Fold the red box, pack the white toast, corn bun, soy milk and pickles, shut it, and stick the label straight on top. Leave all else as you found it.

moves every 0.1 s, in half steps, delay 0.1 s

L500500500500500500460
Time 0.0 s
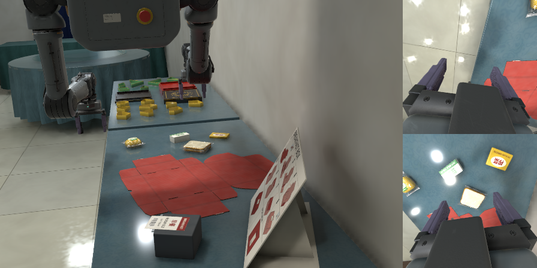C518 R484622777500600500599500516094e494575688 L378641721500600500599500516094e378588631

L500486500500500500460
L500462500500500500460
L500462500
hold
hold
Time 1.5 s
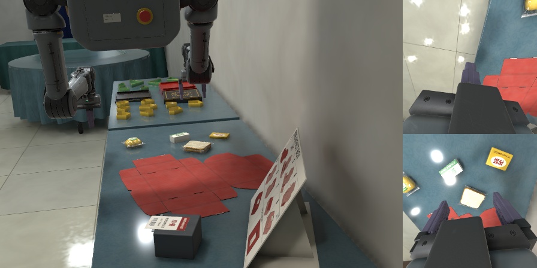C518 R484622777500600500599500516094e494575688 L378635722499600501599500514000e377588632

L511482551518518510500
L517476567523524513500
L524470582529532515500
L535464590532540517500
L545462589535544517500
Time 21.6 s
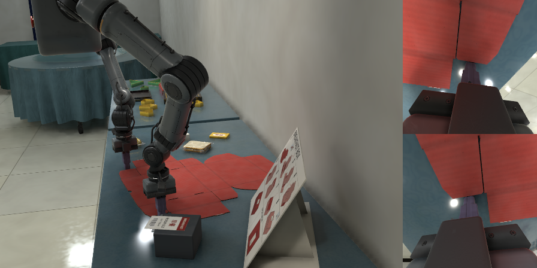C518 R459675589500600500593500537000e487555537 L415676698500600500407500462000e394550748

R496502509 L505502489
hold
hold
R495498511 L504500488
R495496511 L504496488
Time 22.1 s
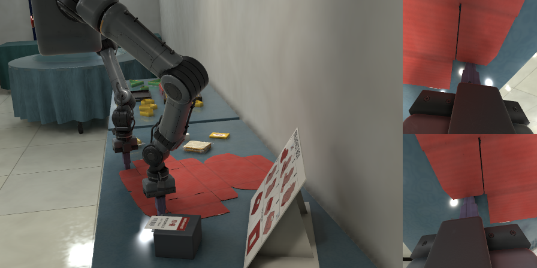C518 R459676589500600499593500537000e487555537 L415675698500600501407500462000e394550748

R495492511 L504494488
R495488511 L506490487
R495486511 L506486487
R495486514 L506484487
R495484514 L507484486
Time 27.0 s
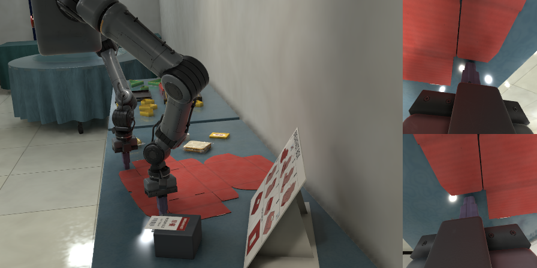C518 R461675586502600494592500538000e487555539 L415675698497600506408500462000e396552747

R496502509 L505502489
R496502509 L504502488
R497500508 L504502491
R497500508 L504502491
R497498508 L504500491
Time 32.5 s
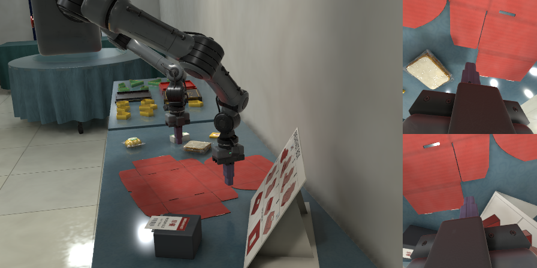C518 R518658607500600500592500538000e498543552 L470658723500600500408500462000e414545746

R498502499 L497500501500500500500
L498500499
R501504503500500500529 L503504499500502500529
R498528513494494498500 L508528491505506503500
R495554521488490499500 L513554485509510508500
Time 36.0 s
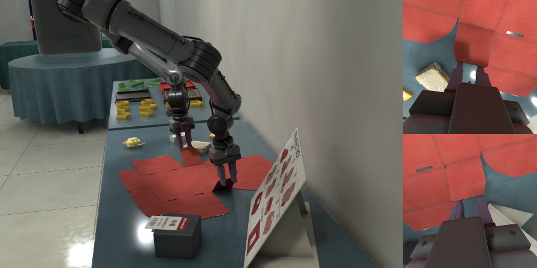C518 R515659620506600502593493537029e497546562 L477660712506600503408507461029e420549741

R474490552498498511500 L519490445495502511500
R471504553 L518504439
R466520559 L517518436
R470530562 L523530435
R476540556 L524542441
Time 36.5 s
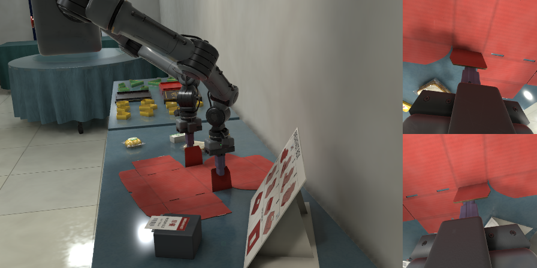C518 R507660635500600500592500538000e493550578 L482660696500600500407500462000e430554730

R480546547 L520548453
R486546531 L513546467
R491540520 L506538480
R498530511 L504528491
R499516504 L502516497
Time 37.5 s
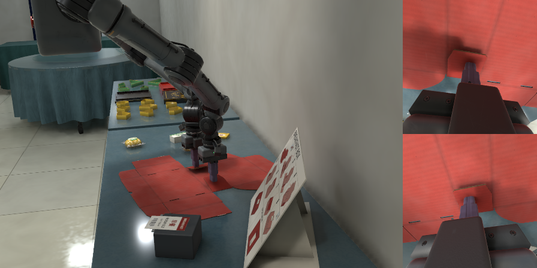C518 R503667646500600500592500538000e487552588 L487667685500600500407500462000e435557722

R492430502 L495430494
R461454483 L460454484
R426482459499500502529 L421480474500500500529
R412498441 L397496477
R422500434 L396500492501500503500
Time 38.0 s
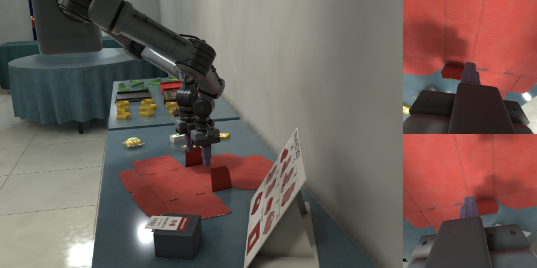C518 R492654641500600500592500538000e493550574 L476654681501600500407501462000e427555731

R441504423497498501500 L403504513501502503500e446496540
R455508411 L405508529502502501500e440488544
R457510407497498501500 L405510536503502502500
R457510404497496501500e500496427 L403510535
R460510407497496501500 L405510536501504503500
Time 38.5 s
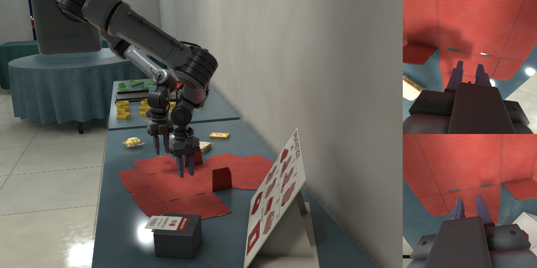C518 R477655618500600498592500540029e493551553 L449655686499600502407500463029e410553743

R462508408497498501500 L405510539
R460510407496498499500 L405510536502502501500
R458510406 L405508536503502502500
R460510407497498501500 L405508536
R463508413497496501500e482486434 L414508533502502501500
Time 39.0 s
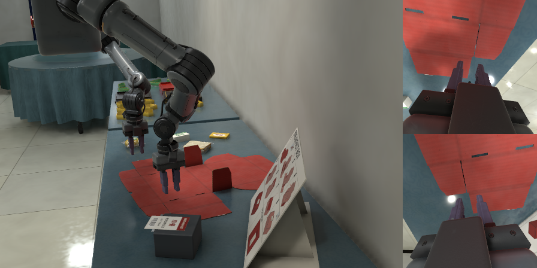C518 R467658595501600496591501542029e490550537 L424658696497600504406499466029e394547750

R475506449e492488463 L445506520
R494502484 L483502507500502500500
hold
hold
R499526504 L505526486
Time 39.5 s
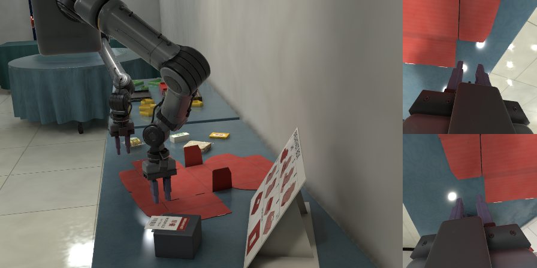C518 R461659583501600495590502543029e488548528 L412659701497600504406498467029e386542753

R502550511 L510550478500498500500
R503560507498498499500 L507562486502500501500e530540474
R501560503497496498500 L502560497503504502500
R499546502 L500544500
R499528502 L498528496
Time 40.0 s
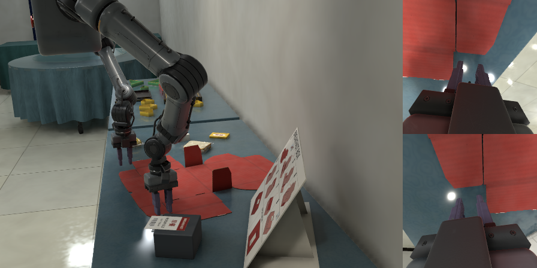C518 R462671584501600493589502545029e486554533 L414671698496600506405498468029e391551748

R498514503 L502514494
R497506508 L505506493
R498502511 L505502493
R496502512 L505502489
R496500509 L507502486
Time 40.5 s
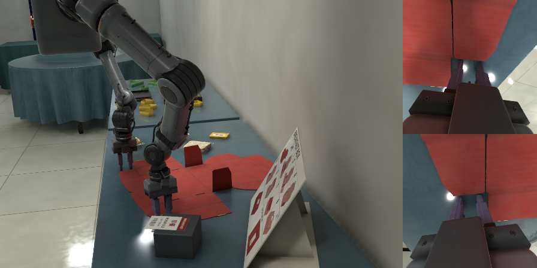C518 R461675586502600493589502545029e485557536 L414675697496600506405498468029e392554746

R496500509501500498500 L506502487499500497500
R497498508508498488500 L504498491503500485500
R497494508514498476500e500494483 L505494489507500473500
R494490508518502471500 L505492486510500468500
R494490508517506473500e491502484 L504492488509496470500
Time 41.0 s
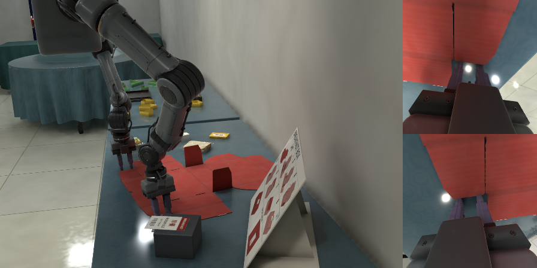C518 R461675587515599498589487544029e484556534 L415675696509599512406512468029e389553747

R493492507511514484500e480510476 L502494487502484480500
R491494503508522496500 L499494487497478491500
R494490505508516503500 L501490488493486495500
R495486511 L505486489492494497500
R496490512506500502500 L505490489
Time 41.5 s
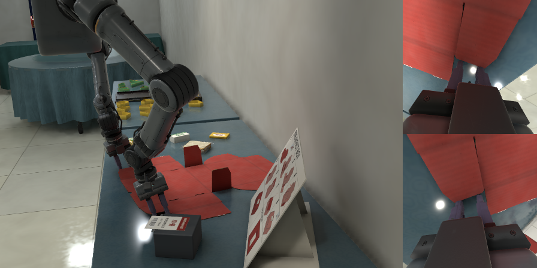C518 R460672586524597502592476532029e481557528 L414673695519597516413524457029e386553747

R498496511504500501500
L505498489497500498500
R496498509
hold
R496496509503500502500 L505496489496500499500
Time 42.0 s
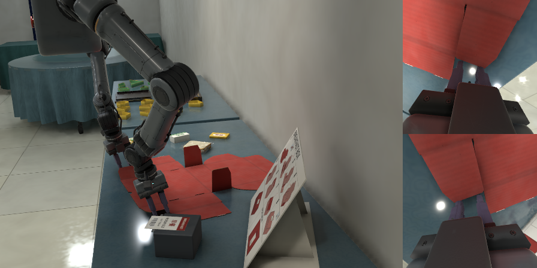C518 R460672587525597503592476532029e481557528 L414672695519597516413524457029e386553747

R495484514505498506500 L507482486490502500500
R494470520506496512500 L509470480486504503500
R490464525504496515500 L511466476487504508500
R490464529500496517500 L515464471488504511500
R488464535497496518500 L518464466488504514500
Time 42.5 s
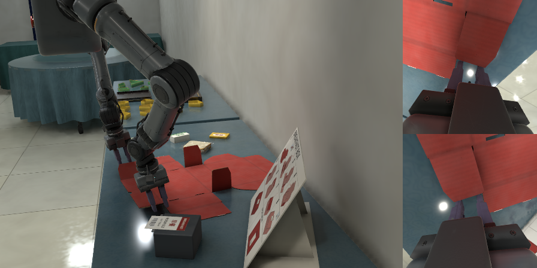C518 R459665589516599505592483535029e481554525 L415666693514599508411517458029e385549750

R486466541495496518486 L521466459490504515486e532506496
R484472545493496517500e512516550 L523470455491504516500
R481478548494498515471e512518560 L525478454491504516471
R482490554496500509500 L527490451495502511500
R484502559 L529502447
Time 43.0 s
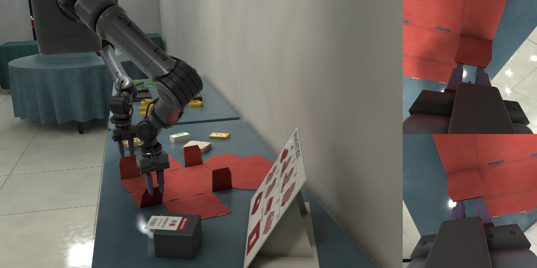C518 R455658601501600500592499538011e483559538 L421658681501600500408501461022e396554746

R477518562 L531516441
R473530564 L529530437
R475540558 L524542441
R480546547 L519548452
R487546533 L514546469
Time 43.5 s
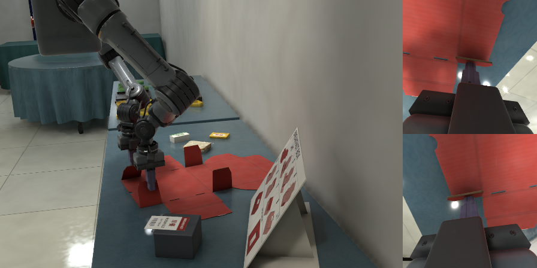C518 R449665617500600500592500538000e479568555 L428665665500600500408499461000e405566732

R492540519 L508538481
R496528509 L504528491
R499516504 L501516496
R499500502e505496506 L501498498
R499486502 L501486498
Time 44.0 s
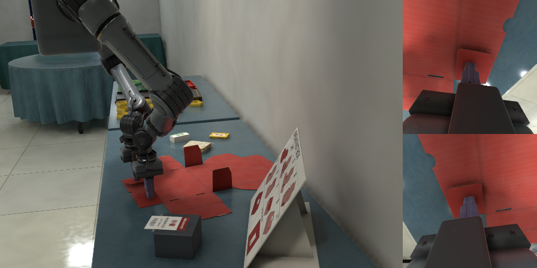C518 R447673621500600500592500538000e477569559 L430673662500600500408500461000e406569728

R498460506 L502462494e505492506
R499438509 L504440491e507490507
R499428509 L507428493e505494506
R492430502 L509432497500500500540e511496502
R465456481 L539462503502500501540
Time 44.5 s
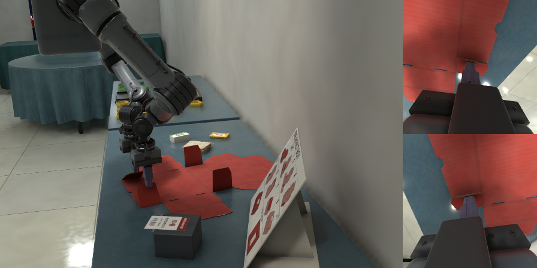C518 R446659623500600500592500538000e480567558 L431659660500600499408500461000e408567730

R438486460 L576494506502500501540
R435506443 L591510505500500500540
R448514438 L591514505500500500540
R487528435 L590516499500500500540
R520538436e516472438 L592518490500500500540
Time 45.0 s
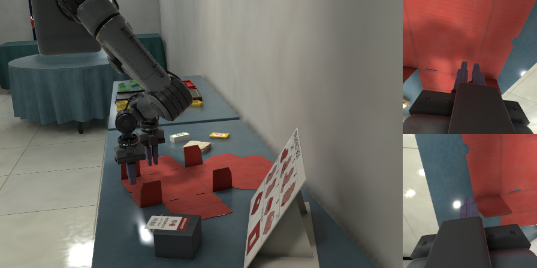C518 R432657610500600500592500538000e476569548 L452658661500600500408500461028e420567723

R524526458 L589522481500500500540
R511508488 L585526476501500498540
L580528475501500498530
R499500502 L581528471
L585526469
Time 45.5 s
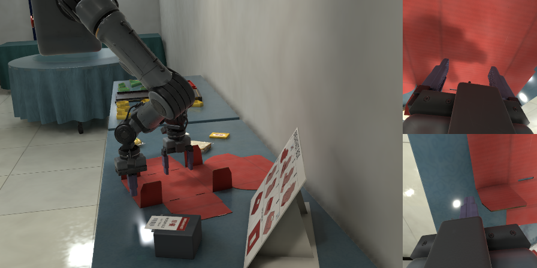C518 R436662603500600500592500538000e478566543 L475666655499600500408499461094e434567707

L577524473
L546516486
hold
L499500502
hold
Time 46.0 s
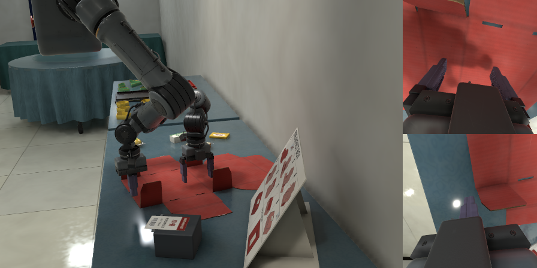C518 R436662603500600500592500538000e478566543 L488670650500600500408500461094e441565696

hold
hold
R502500501 L500518500
R504500501 L500532500
R506500499 L499528497
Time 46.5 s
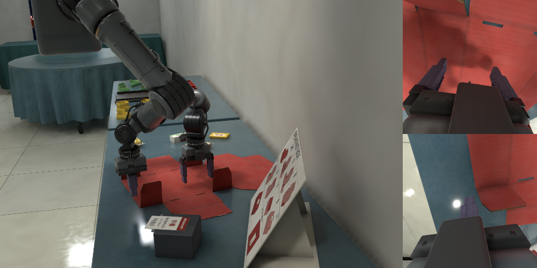C518 R436662603500600500592500538000e478566543 L489672650500600500408500461094e441566694

R507500500500498500500 L498516499
R508500503 L500510500
R508500503 L500510500
R508498503 L499514502
R512496504 L499516502
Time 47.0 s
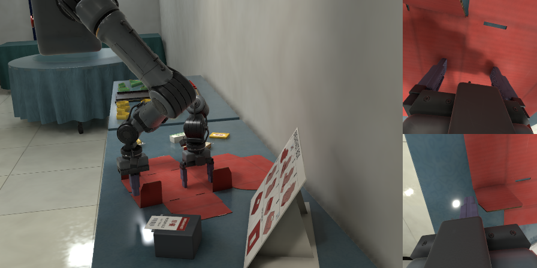C518 R438662604500600500592500539000e478565543 L489675650500600500408500461093e440566693

R514492505
R517488504
R526480511
R536474515
R544474518
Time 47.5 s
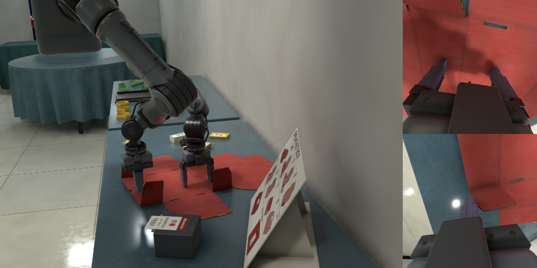C518 R442658606499600500592501539000e481564544 L489675650500600500408500461093e441566693

R550476520
R555482523
R556488524
R561496525
R559504524e518484512
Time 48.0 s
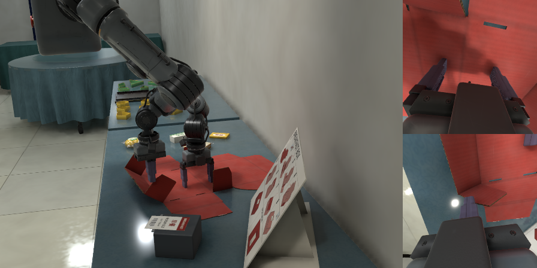C518 R454652611500600500592501539000e485560546 L489675650500600500408500461093e441566693

R554512520e515488513
R548518519e509494511
R539522514
R529520510
R518518505
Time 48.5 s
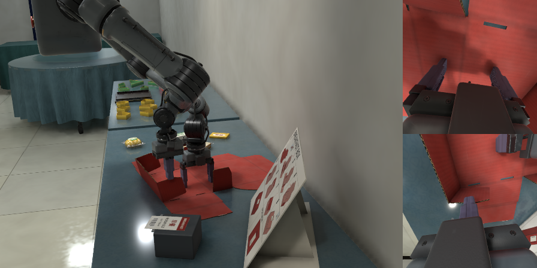C518 R467654616500600500592500539000e488558549 L489675650500600500408500461093e440567693

R512514501
R504510498
hold
hold
R499508497 L497502501
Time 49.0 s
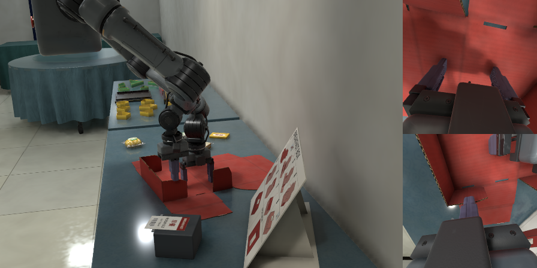C518 R470656618500600500592500539000e488558550 L489675650500600500408500461093e440567693

R502508497 L496486502498500499460
R501506498 L481464506486500495460e477496572
L464448514475500490460e450494614
L448444512470500487500
L441442501467500487460
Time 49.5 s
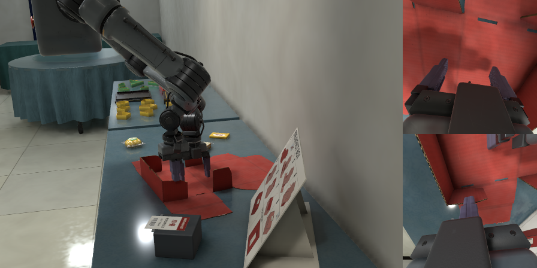C518 R471656617500600500592500539000e488558551 L483666652505599488408500461075e431566713

L434448479467500487472
L428454460470500487500
L423458449472500488500
L423460449472500488500
L425470446475500490500
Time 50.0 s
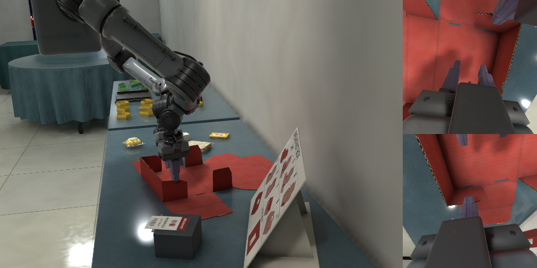C518 R470656618500600500592500539000e488558551 L464653643517591461408500461040e409566731

L431484445478500492500e447504514
L456514448486500495500e471514492
L482544456e494528469
L502558458498500499500e509532455
L509558462e515530454
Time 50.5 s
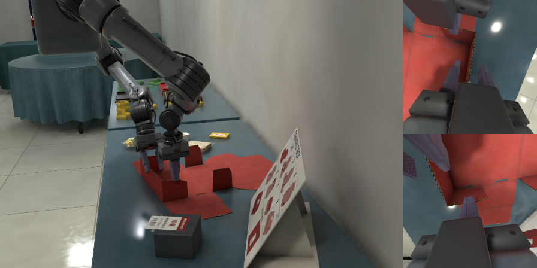C518 R471656618500600500592500539000e488558551 L452656630521584450408500461040e403571726

L509536477
L503512492
hold
L499500502500500500460
hold
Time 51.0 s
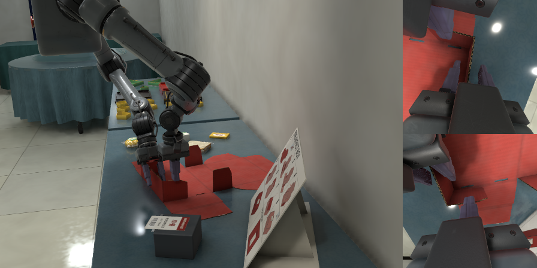C518 R471656617500600500592500539000e488558551 L454663625521584450408500461040e404574722

hold
hold
hold
hold
hold
